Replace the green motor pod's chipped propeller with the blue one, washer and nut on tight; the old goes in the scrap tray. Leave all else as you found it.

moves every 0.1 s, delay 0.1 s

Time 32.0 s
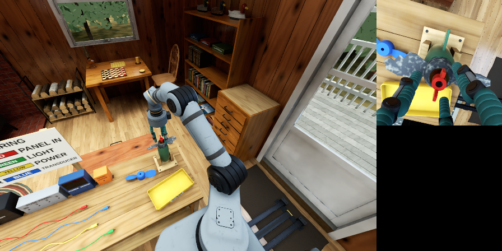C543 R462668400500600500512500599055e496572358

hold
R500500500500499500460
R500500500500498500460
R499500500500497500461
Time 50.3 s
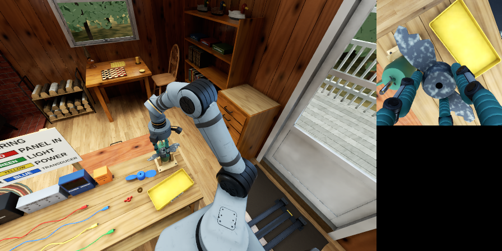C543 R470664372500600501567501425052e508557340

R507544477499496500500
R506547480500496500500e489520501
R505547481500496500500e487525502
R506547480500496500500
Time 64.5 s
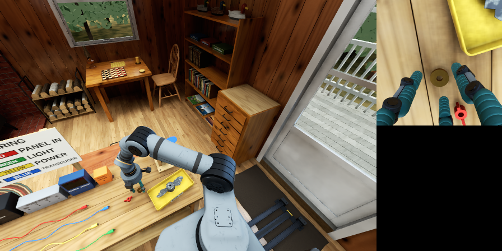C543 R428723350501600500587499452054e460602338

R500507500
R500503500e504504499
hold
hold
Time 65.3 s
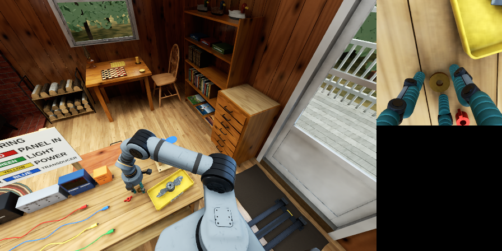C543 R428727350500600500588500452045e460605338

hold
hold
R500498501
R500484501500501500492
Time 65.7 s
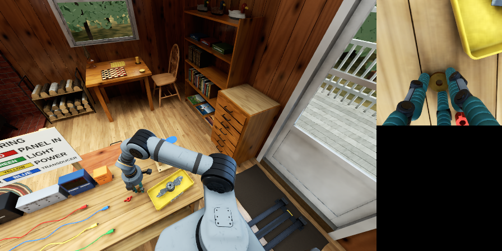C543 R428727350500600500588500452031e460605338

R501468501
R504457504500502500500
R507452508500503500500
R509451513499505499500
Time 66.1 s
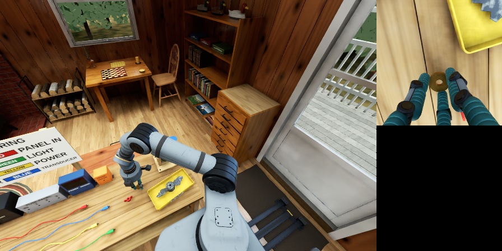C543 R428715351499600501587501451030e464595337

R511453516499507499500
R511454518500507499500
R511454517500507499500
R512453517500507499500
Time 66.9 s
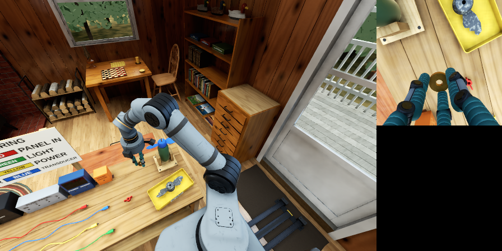C543 R438673365499600500576501435030e482568340

R523473536500508500500
R526484541500508500500
R528491543500507499500
R528496543500507499500
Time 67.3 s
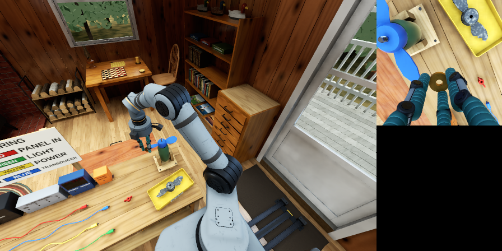C543 R448661380499600500567501426030e490564346

R527500541500507500500
R522506534501506500500
R516510524501504500500
R508508512
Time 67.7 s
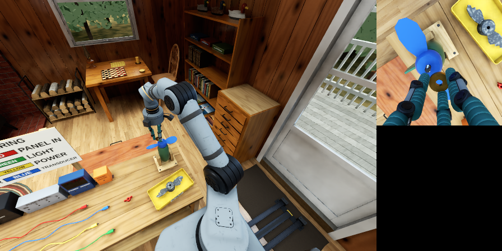C544 R459661397500600499560499420030e495567355

R502503504
hold
hold
R499503500
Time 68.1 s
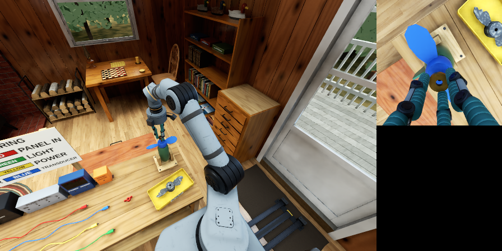C543 R462663401500600500558500419030e496568357

R499507500
R499509500
R500508500e502506502
R500504500
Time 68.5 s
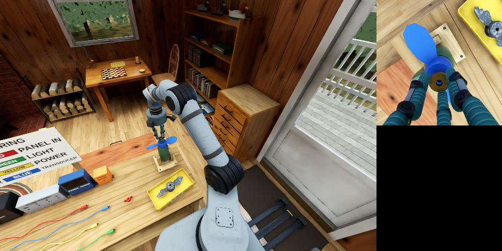C543 R461666401500600500558500419030e496570358

hold
hold
hold
R500505500
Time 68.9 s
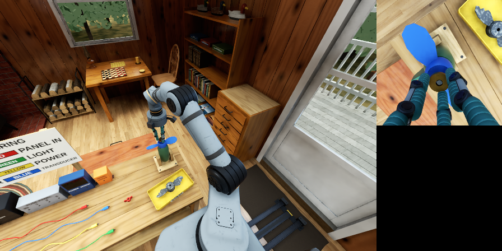C543 R461668401500600500558500419030e496571358

R500511500
R500512500
R500508500
R500504500
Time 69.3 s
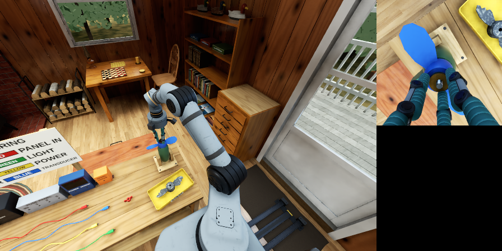C543 R462671401500600500558500419030e496573359

hold
hold
R500502500500500500518
hold
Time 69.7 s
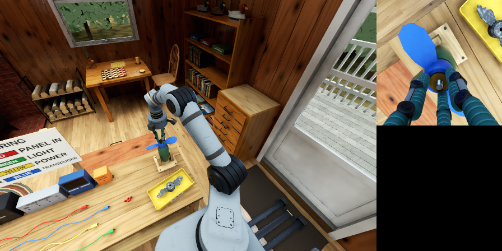C543 R461671401500600500558500419030e496573359

R500501500
R500497500
R499485499
R497473496500498500500
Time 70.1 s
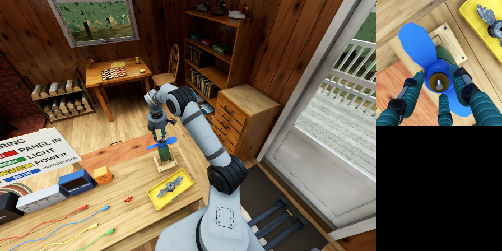C543 R462671400500600501558501419049e496572359

R487476482500493500500
R476487466499488499500
R470497458499484499500
R468503456500483500500
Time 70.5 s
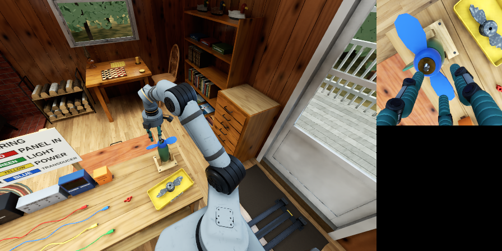C543 R456662393500600500566500425048e494567353

R469511457500483500500
R471519459500483500500
R473528462499482500500
R475533466499483500500
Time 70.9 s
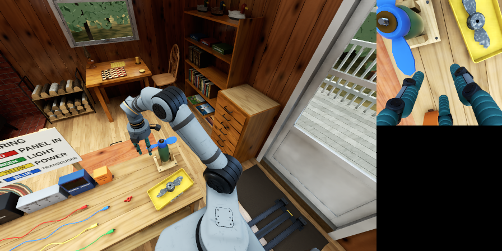C543 R442667374500600501584500445048e486566344

R477536468500483500500
R477538468500484501500e476522489
R477538468500484501500e476524488
R478538469500484501500e477525487
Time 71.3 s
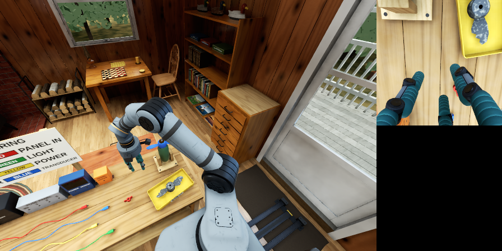C543 R432683359501600500595499468048e475574339

R477538468500483501500
R477538468500483501500
R477537469500484501500
R478538471500484501500
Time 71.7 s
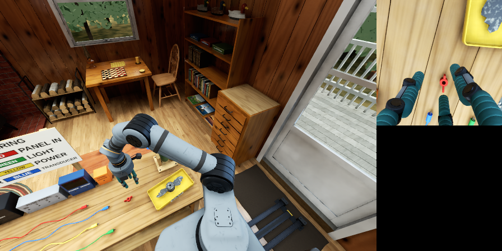C543 R422699345501600500600499493048e463585332

R484536479500488500500
R491532487500493500500
R496519495
R499506499
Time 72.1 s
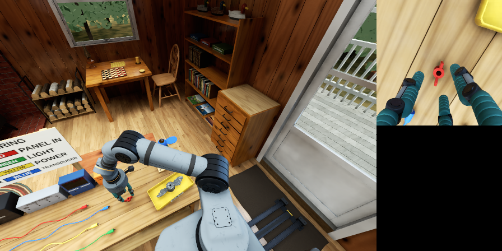C543 R415715335501600500599499512048e453597327

hold
hold
R500511501500500501495
R500521502
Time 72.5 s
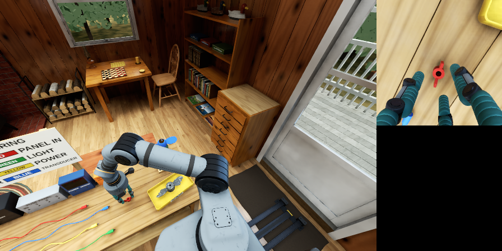C543 R415717335501600500599499512048e453599327

R500522502
R499517500
R499512500
R500507500
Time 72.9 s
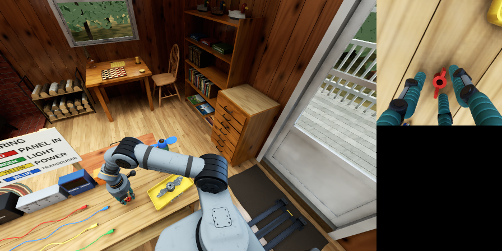C544 R415726335500600500599500512043e451605327

hold
hold
hold
R499500500500499500471
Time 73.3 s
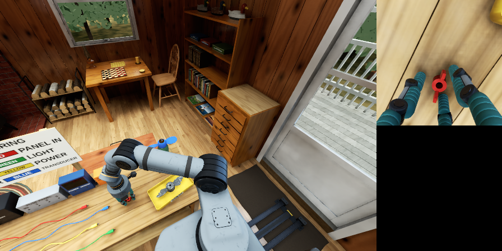C543 R415727335500600500599500512043e450607327

hold
hold
hold
R501500500500501500500
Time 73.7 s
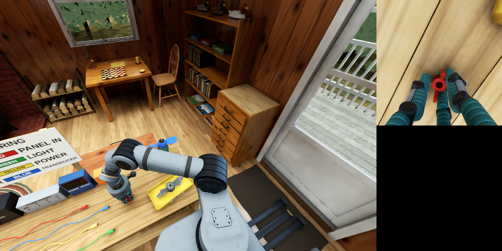C543 R415727335500600500599500513027e450607327

R501497500
R500482501
R502465503500500500492
R508456510
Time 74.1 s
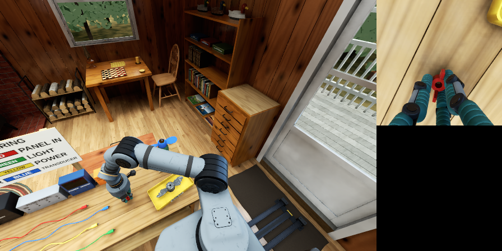C543 R415724336500600500599500512021e451604327

R514453518499501499500e522465511
R519455525499503499500e527466514
R522459529500503499500e525470515
R523459531500503499500e528471515
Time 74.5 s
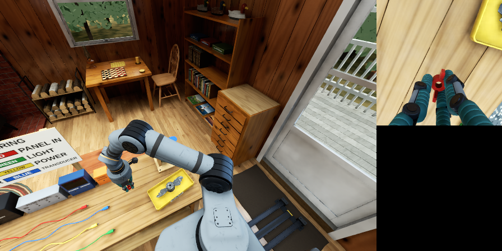C544 R421702344499600500600501510021e460588331

R523458531500503499500
R524460531500503499500
R523459532500503499500
R523459532
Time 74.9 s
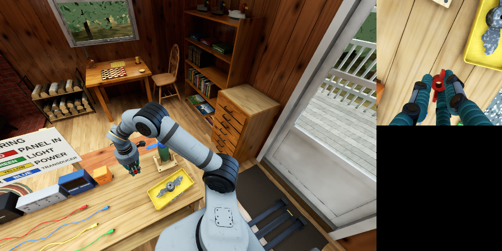C543 R431684358499600500600501505021e473575337

R523460533500502499500
R524463534500503499500
R526466536500503499500
R528474539500503499500
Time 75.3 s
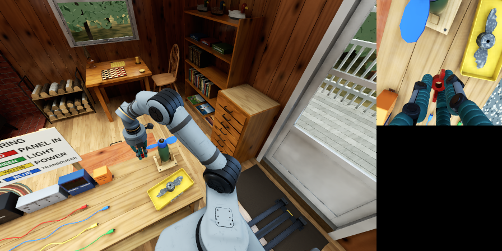C543 R441667372499600500600501502021e484566342

R530483543500503499500
R532491545500503499500
R532498545500503500500
R526505537500503500500
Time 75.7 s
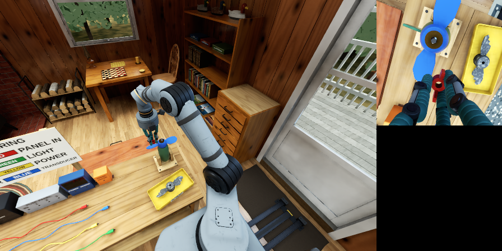C543 R455660391500600500600500498021e493565350

R519510527
R509508514
hold
hold
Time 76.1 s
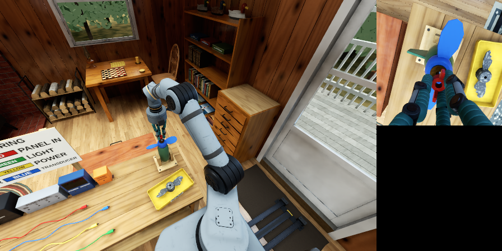C544 R462663400500600499600500496021e496568357

hold
R500503500
R501507500
R500508500
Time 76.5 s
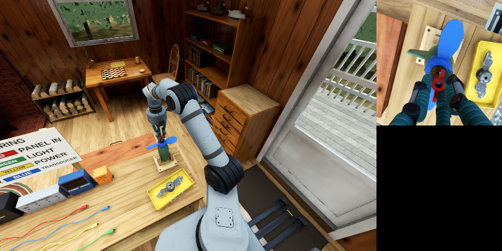C543 R462664400500600500600500496021e496568357

R500508500
R500508500
R500507500
R500504500
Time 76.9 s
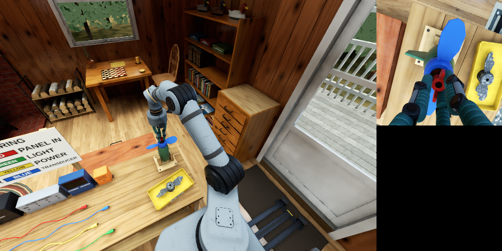C543 R462667400500600500600500496021e496570358

hold
hold
R500501500500512500500
R500501500500525500500
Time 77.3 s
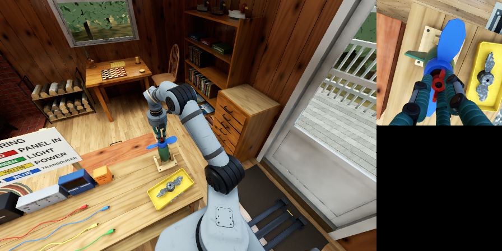C543 R462668401500600500600500493021e495570358

R500501500500538500500
R500501500500548500500e501502501
R500501500500552500500
R500501501500552501500
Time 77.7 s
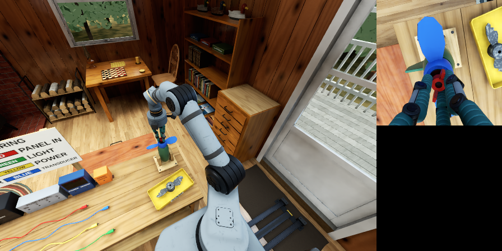C543 R462668400500600500577500437021e496571358

R500501501500552500500
R500501501500552500500
R500501501500552501500
R501501501500553501500
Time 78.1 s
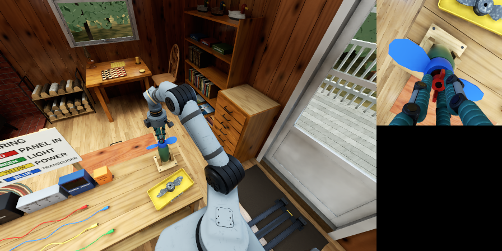C543 R461668401500600500509500400021e495571358

R501501500500553501500
R501501500500552501500e502502501
R501501500500553501500
R501501500500553501500
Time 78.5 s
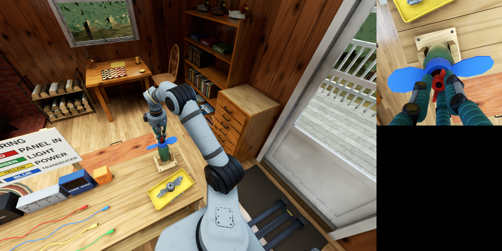C543 R462668401500600500435500424021e495570358

R501501500500552500500
R501501500500552500500
R501501500500553501500
R501501500500553500500
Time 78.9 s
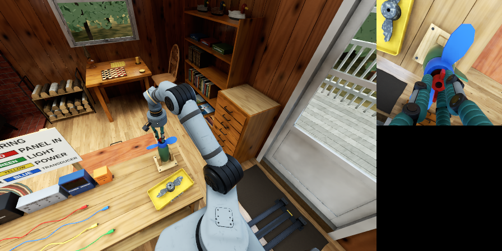C543 R461668401500600500400500494021e495570358

R501501499500552500500
R501501499500552501500e503501500
R501501499500553500500
R501501499500553500500
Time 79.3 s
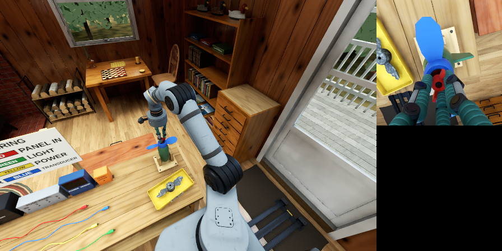C543 R462668401500600500426500567021e495570358

R500501499500552500500
R500501499500552500500
R500501499500552500500
R500501499500552500500
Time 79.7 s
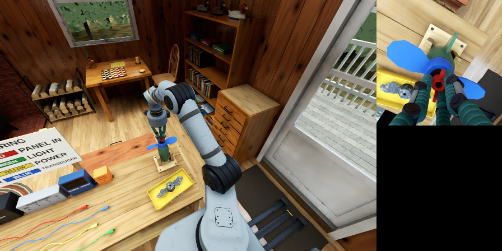C543 R462668401500600500496500600021e494569358

R500501499500552500500
R500501500500549500500
R500501500500531500500
Re502502500
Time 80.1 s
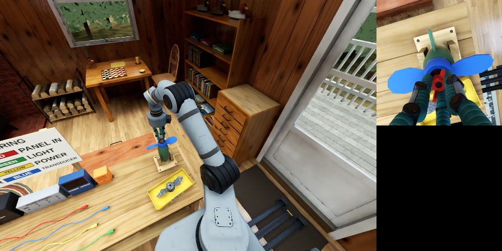C543 R462668401500600500564500577021e494568358

R499501500500501500500
hold
R499501500500500500534
hold
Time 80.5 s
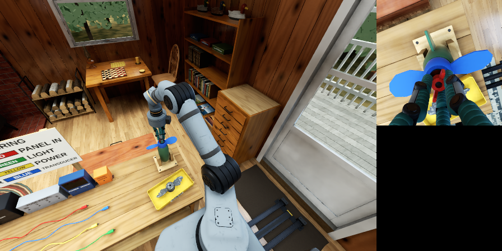C543 R462669401500600500567500574021e494569359

R500500500
R500499500
R500498500
hold
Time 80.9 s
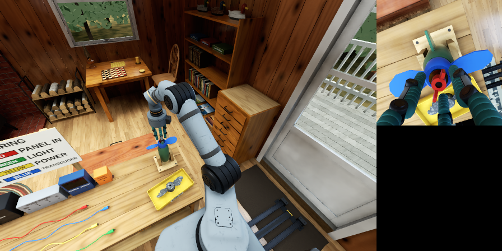C543 R462669400500600500567500574043e494569358

R500499500500498500500
R500499500500488500500
R500500500500476500500
R500500500500462500500
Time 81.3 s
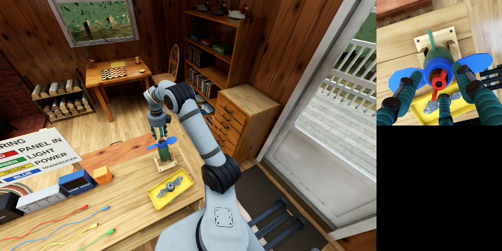C543 R462668401500600500557500582055e494569358

R500500500500451500500
R500500500500446500500
R500500500500445500500
R500500500500445500500
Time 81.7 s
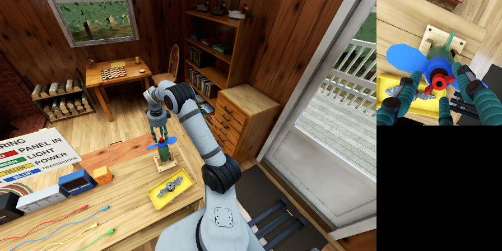C543 R462668400500600500487500599055e494569358

R500500500500445500500
R500500500500445500500
R500500500500445500500e504503499
R500500500500445500500
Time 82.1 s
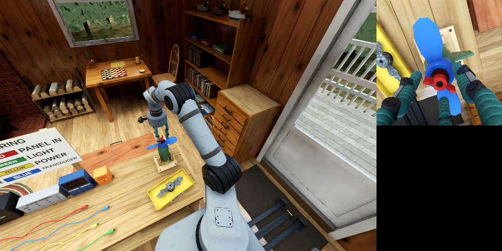C543 R462668400500600500423500564055e494569358

R501500501500446500500
R500500501500446500500
R499500500500445500500
R500500500500445500500
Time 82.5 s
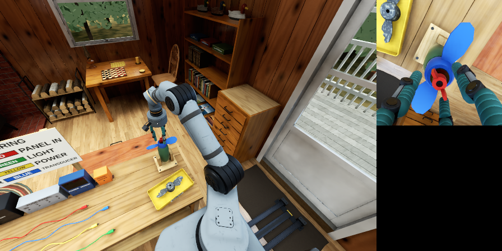C543 R462668401500600500403500477055e495570358

R500500500500445500500
R500500500500445500500
R500500500500445500500
R500500500500445500500
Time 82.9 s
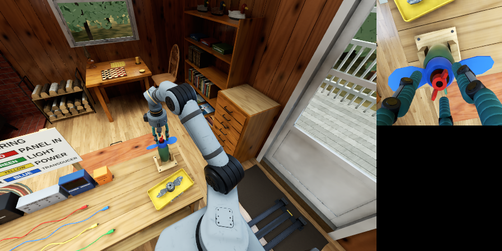C543 R462668401500600500444500417055e495570358

R500500500500445499500
R500500500500446499500e501504500
R500500500500446500500
R501500500500445500500
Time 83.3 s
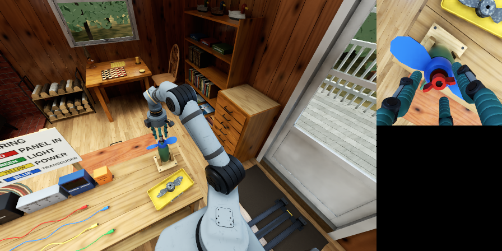C543 R462668401500600500534500406055e496571358

R500500500500445500500
R499501500500445499500
R499501500500449499500
R500500500500468500500
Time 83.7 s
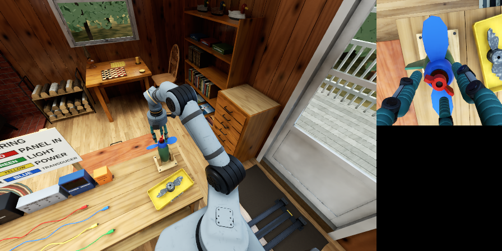C543 R462668401500600500588500453055e496571358

hold
hold
hold
R500500500500501500460
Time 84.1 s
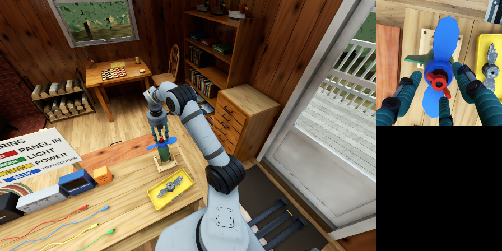C543 R462668401500600500598500479055e496571358

R500500500500502500460
R500500500500503500460
R500500500500505500464
R500500500500512500500
